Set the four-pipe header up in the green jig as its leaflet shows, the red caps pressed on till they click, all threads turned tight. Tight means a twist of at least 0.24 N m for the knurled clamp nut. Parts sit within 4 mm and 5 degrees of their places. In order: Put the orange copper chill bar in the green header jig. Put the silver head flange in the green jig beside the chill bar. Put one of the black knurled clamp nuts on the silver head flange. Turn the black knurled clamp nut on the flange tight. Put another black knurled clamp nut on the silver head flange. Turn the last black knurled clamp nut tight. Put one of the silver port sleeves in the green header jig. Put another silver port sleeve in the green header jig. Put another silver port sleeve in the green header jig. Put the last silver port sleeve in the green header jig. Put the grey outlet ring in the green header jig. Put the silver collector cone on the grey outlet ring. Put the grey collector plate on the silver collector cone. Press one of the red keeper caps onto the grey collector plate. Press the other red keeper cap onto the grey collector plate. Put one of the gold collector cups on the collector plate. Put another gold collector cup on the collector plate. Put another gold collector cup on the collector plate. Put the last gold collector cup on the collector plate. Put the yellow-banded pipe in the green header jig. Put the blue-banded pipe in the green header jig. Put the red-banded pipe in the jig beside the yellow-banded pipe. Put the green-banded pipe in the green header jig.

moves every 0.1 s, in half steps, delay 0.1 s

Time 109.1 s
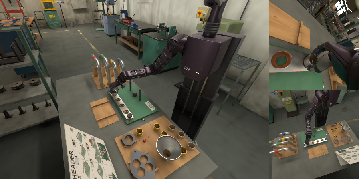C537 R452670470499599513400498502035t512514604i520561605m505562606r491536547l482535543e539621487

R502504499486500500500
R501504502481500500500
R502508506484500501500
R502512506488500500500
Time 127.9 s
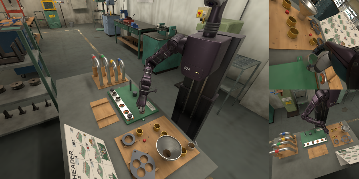C537 R506663414492600503472501404035t513514605i520561605m506562605r492535547l482535543e531608498

R403506564500522504500
R403508564500522504500
R401510565500522504500
R404512561502522506500
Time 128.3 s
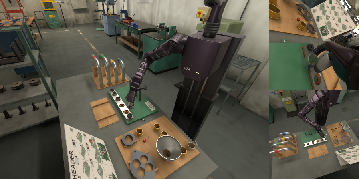C537 R486664427490599505459500409035t513514605i520561605m506562605r492535547l482535543e527600503

R412516556503520505500
R427518546502518503500
R457512529
R484506512
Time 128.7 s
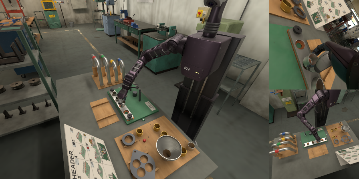C537 R472667436489599507448500414035t513514605i520561605m506562605r492535547l482535543e524598503

hold
R502500496501500502500
R502498496
hold
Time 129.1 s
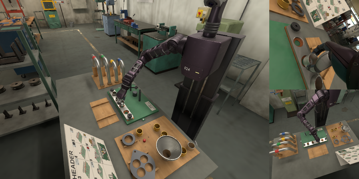C537 R472668436488599507448500414035t513514605i520561605m506562605r492535547l482535543e524598503

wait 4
R503498498
hold
hold
hold
R501506497502500503500
R500512496503500505500
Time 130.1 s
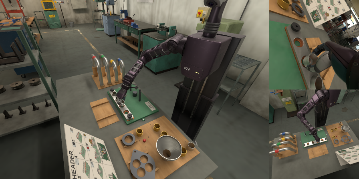C537 R472668436487599508448500414035t513514605i520561605m506562605r492535547l482535543e525599503

R500514496
R500510496
R502506496499500498500
R505504497497500495500
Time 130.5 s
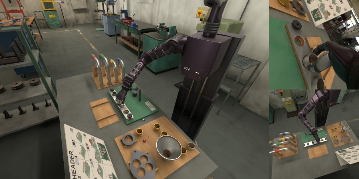C537 R472670435486599508448500414035t513514605i520561605m506562605r492535547l482535543e525601501

R502504499494500487500
R498506501491500482500
R494508502490500485500
R497510502494500490500
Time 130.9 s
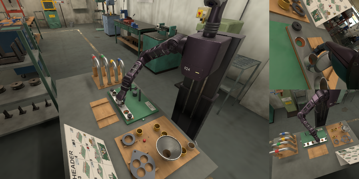C537 R472672436495600503448500414035t513514605i520561605m506562605r492535547l482535543e521598501

R498508501
hold
hold
hold
R502498499t500506499i500497499m500497499
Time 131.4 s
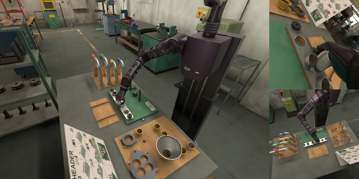C537 R471673436497600502448500414035t513514605i520561605m506562605r492535547l482535543e520597501

R502496499t499500500i500499500m500499500
Rt500498500i500502500m500502500
R501492497t500496500i500504500m500504500
R502474496t500493500i500510500m500509500r500500501l500500501
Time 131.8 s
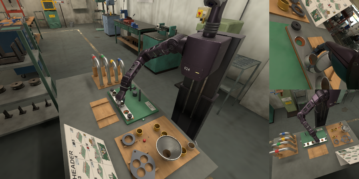C537 R471672436497600502448500414040t513511605i520563605m506564605r492535547l482535543e520597501

R507454493t500499500i500504500m500503500l501498502
R526442481500492500500t500496500i500507500m500507500r500499505l501498504
R547442466500486500500r500500504l500499503
R568456447500480500500r500499503l500500502
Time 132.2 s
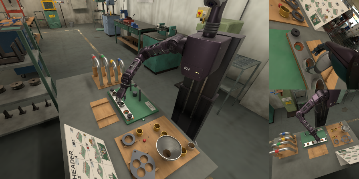C537 R475662433497600502452500412053t513507605i520572606m506571605r492534551l482533546e520591504

R584472435499476498500t500499500r500500502l500500501
R591488431501474497500l500500501
R594496429501474497500r500500502l500500501
R594502429499476498500l500500501
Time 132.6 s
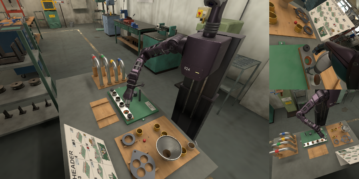C537 R492659420497600502467501406055t512505605i520573605m506573605r492534553l482533548e521597502

R594506429499476498500r500500502l500500501
R594508429499476498500l501500501e525564458
R593508430499474498500l501500501
R594506431499474498500l500500501
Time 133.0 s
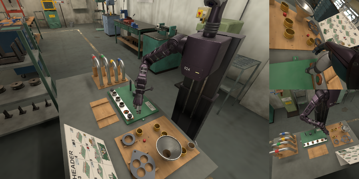C537 R510660406498600501483500401055t512505605i520573605m506573605r492534555l482533549e526609494

R595504430500474500500l500500501
R594504431500476500500r500499500l500500501
R593502430501476497500
R593502430501476497500
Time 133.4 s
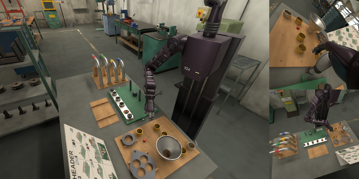C537 R529661393498600501500501400055t512505605i520573605m506573605r492534555l482533550e531620482

R593502430499476498500
R593504427499474498500
R592506428500476500500
R591506426500476500500
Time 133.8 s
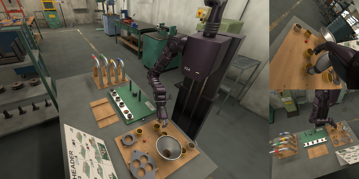C537 R546662379499600500516500401055t512505605i520573605m506573605r492533555l482533550e536628467

R589508427499476498500
R589510427499474498500
R589512427499476498500
R590512424499476498500e515504408
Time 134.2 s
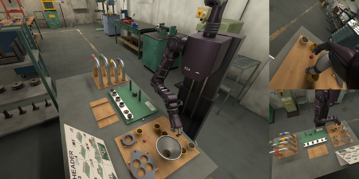C537 R564664365499600500532500405055t512505605i520573605m506573605r492533555l482533550e543632451

R590514424499476498500e493494403
R577518435500478500500e494490412
R563520446502482499500
R539514468501490497500
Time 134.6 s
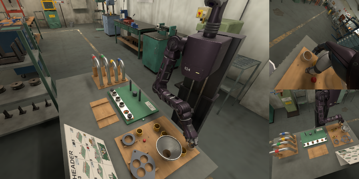C537 R579667352499600500546501411055t512506605i520573605m506573605r492533555l482533550e543631434

R518504487499496498500
hold
R500500500
hold
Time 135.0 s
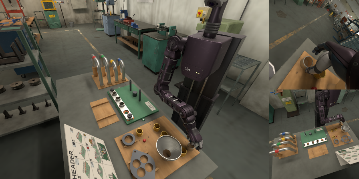C537 R581668351500600500548500412055t512505605i520573605m506573605r492533555l482533550e544631432

hold
R500520500
R500540500t500504500i500495500m500495500
R500544500
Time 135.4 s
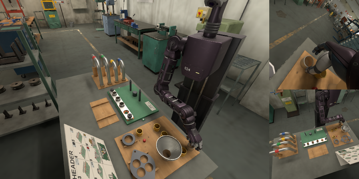C537 R581671351500600500548500412054t512506605i520572605m506572605r492533555l482533550e545631432

R499532498t500504500m500495500
R499518498t500504500i500495500m500495500
R500510500t500504500i500495500m500495500
Rt500504500i500495500m500495500
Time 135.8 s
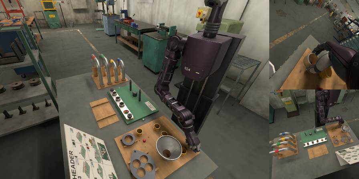C537 R581676351500600500548500412042t513511605i520565606m506565605r492533555l482533550e545631432

Rt500504500i500495500m500495500
Rt500504500i500494500m500495500
Rt500501500i500499500m500499500
Rt500507499i499498499m500499499l500500499
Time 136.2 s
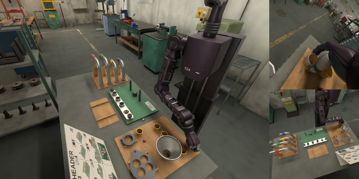C537 R581676351500600500548500412037t513512605i520562606m506562605r492533555l482533550e545631433

Rt501512498i499496499m500497499r500500498l500500498
Rt501513498i499495499m499495499l501500498
Rt501513498i500493499m499493499r500500497l501500498
Ri500492499m500493498l501501498
R502498499r500500498
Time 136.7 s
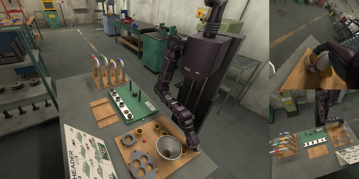C537 R581676351500600500548500412035t513514604i520562605m505562605r492533552l483533547e545631433

R502484499r500500498l500500498
R497464502
R476446515500506500500r500500498l500500498
R452440533499512503500
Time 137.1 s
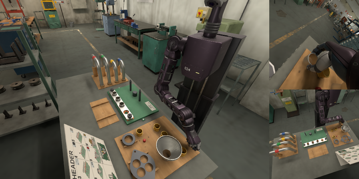C537 R580670352500600500547500412035t513514605i521562606m506561605r492533550l482533545e544631433

R426448551500518504500r500501498l500501498e438490551
R411460561500522504500e427482565
R403474568500522504500e433480578
R400482570500522504500
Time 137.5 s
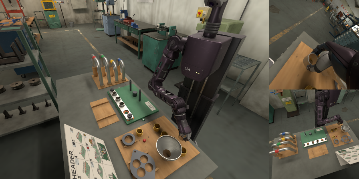C537 R563662363497600499534500406035t513514605i521562606m506561605r492534548l482534543e532629446

R401490572500522504500r499501499l500501499
R403492571500522504500
R403494571500522504500
R403492571500522504500
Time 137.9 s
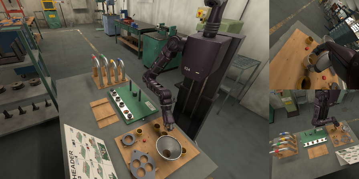C537 R544660377495600500520501402035t513514605i521562606m506561605r491535548l482535543e523623463

R403492571500522504500r500501499e473454588
R403492571500522504500e475450584
R401492572500522504500e475442580
R400490570500522504500
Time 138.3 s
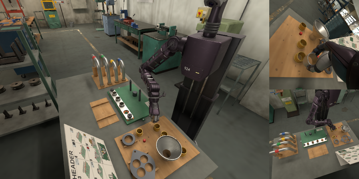C537 R524658391492600501505501400035t513514605i521562606m506561605r491536547l482535542e518613480

R399492569500522504500
R400494566500522504500
R397496565500522504500
R397500562500522504500
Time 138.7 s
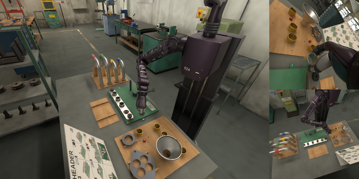C537 R505657405490599502491501400035t513514605i521562606m506561605r491536547l482535542e513599492

R397514562500522504500
R403530559500522504500
R419548549500520504500
R440556536500516504500
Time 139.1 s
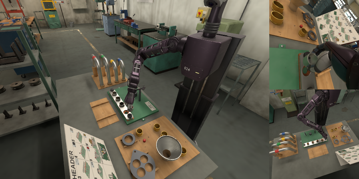C537 R485662416488599503476500403035t513514605i521562606m506561605r491536547l482535542e512592496

R470542519500510504500
hold
hold
hold
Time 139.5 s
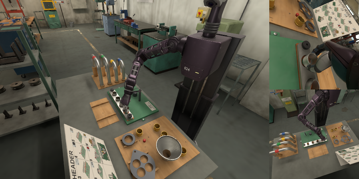C537 R481668419487599504472500404035t513514605i521562606m506561605r491536547l482535542e513595496

hold
R500504496
R498508494t502513498i498492498m500495499
R500510496
R501510497
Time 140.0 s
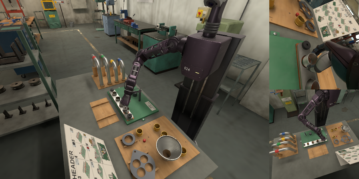C537 R481669418486599504472500404035t513514605i520562605m506561605r491536547l482535542e513596495

R503506498500500496500
R503504498497500492500
R500504500496500486500
R498508501495500482500
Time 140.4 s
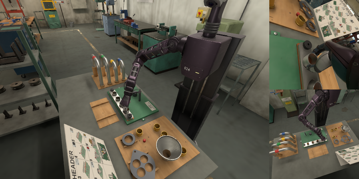C537 R481670418490599503472500404035t513514605i520562605m506561605r491536547l482535542e512595494

R496510500495500484500
R496510500498500489500
R497508499498500494500
hold
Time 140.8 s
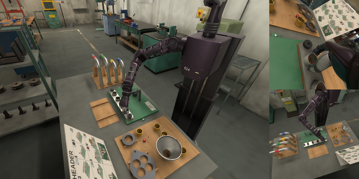C537 R481672418500600501472500404035t513514605i520562605m506561605r491536547l482535542e510594492

hold
hold
R502498499t500507499i500496499m500498499
R502496499t499500500i500499500m500499500
Rt500498500i500502500m500502500
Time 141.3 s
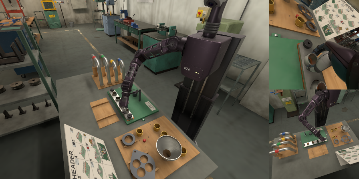C537 R481673418500600500472500404035t513514605i520562605m506561605r491536547l482535542e510594492

R502492499t500496500i500504500m500504500
R502474499t500493500i500509500m500510500r500500501l500499501
R503454493t500499500i500503500m500504500r500498502
R506444472500496500500t500489500i500512500m500513500r500498505l500498504
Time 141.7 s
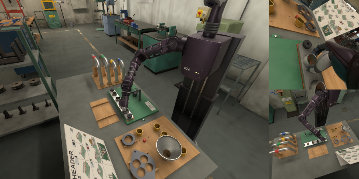C537 R481669418500600500472500404047t513508605i520568605m506567605r491536547l482535543e509592494

R509448447500492500500t500481498i500518500m500521500r500499504
R513468419500488500500r500500503l500500504
R512486400500488500500r500500502l501500503
R514502392500486500500i500504499l501500503
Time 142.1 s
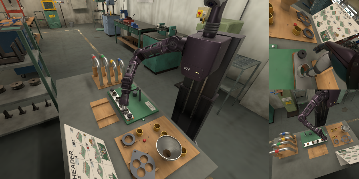C537 R482661407500600500478500402081t513491603i520586605m506587605r492534552l481533547e507596487

R514510392500486500500t500499500r500500502l501499502
R516516391500486500500l500500501
R517518392500486500500r500500502l500500501
R516518391498486501500
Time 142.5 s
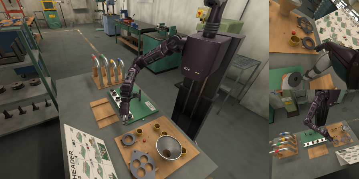C537 R485663386501600500487501401081t513489603i520589604m506589605r492534554l482533549e505606469

R515516393498486501500
R514516406499488503500
R512512421501490502500
R508508452
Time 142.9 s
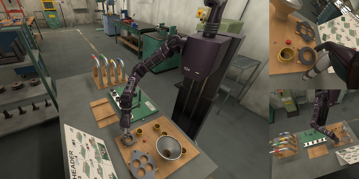C537 R487667367500600500496500400081t513489603i520589604m506589605r492534555l482533550e505610450

R504502481498498501500
hold
hold
R502498499500500500500
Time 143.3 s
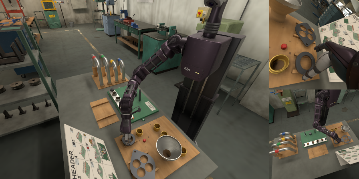C537 R488668362500600500498500400081t513489603i520589604m506589605r492534555l482533550e506611448

hold
hold
R502524499
R503546501
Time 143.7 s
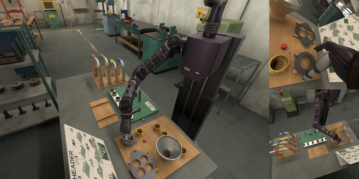C537 R488668362500600500498500400081t513489603i520589604m506589605r492534555l482533550e506611447

R503552501
R502538499t500510501i500495501m500495500
R502522499
R503512501i500495500m500495500
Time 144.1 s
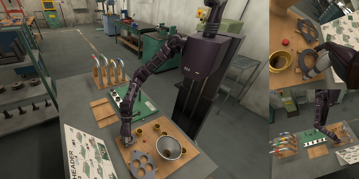C537 R488677362500600500498500400081t513493604i520586605m506587605r492534555l482533550e508613445

Rt500502501i500502499m500495500
Rt500507501i499500500m500498500
Rt501515502i499496501m500495500r500500499l500500499
R503504501t501523502i499492502m500492501r500500497l501500498
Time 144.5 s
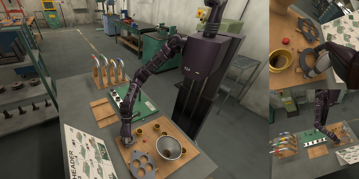C537 R488677362500600500498500400080t512493604i520586605m506584605r492534555l482533550e508613445

Rt502524502i499491503m500491501
Rl501500498
Rr500500498l500500498
R502500499r500500498
R502486499
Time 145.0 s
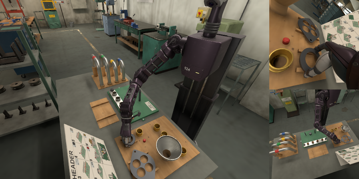C537 R488677362500600500498500400078t512495604i520585605m505584605r492534552l482533547e508613445

R504468502500498500500m500490500r500500498l500500498
R505444523500488500500
R506428551500476500500
R508428580500466500500i499490502r500501498l501501498
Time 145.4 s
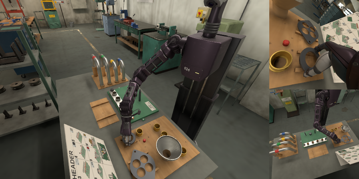C537 R488670365500600500503500400077t513496604i520586605m505584605r492533549l482533545e505610451

R508436599500460500500
R508452611500460500500
R504462616499458498500
R501470618501458497500t500521501r500501499l499501499
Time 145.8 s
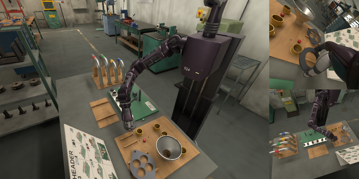C537 R489660384499600500527500404077t513496604i520586605m505584605r492534548l483534543e501601469

R498474620502458499500
R493476620502460499500
R490478620500458500500
R488478619499458498500
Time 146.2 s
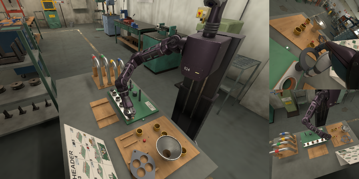C537 R488655407499600500553500415077t513496604i520586605m505584605r492535547l481535543e502592484

R485478618501458497500
R486478620502458499500t499521501r499501500
R488476619502460499500
R497476618500460500500
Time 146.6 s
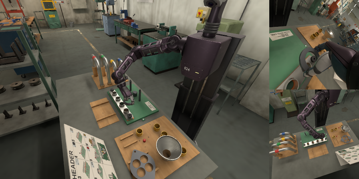C537 R485652430500600500574500433077t513496604i520586605m505584605r492536547l481535543e504582493

R504472618500460500500
R519470616500458500500
R533472612502458499500
R551492603502460499500
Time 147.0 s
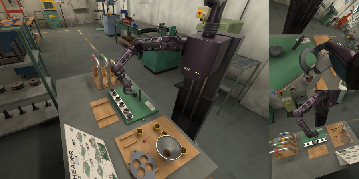C537 R486647453500600499589500455077t512496604i520586605m505585605r491536547l481535543e506569501

R559520593502460499500
R551558574502460499500
R537584555502462499500
R523594533502464499500
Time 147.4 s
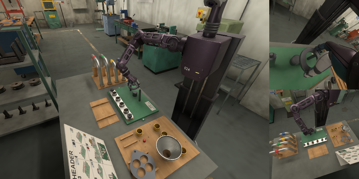C537 R496653470500600500598500480077t512496604i520586605m505585605r491536547l481535543e508566504

R513586520500470500500
R506554510501480502500
R504520502
R502500499
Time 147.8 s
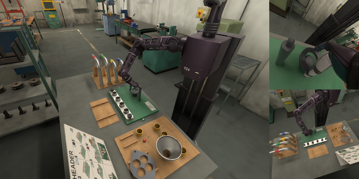C537 R498668474500600500600500498077t512496604i520586605m505585605r491536547l481535543e508576502

hold
hold
hold
R500502496497500499500
R498508494496500498500i500489503e495508492
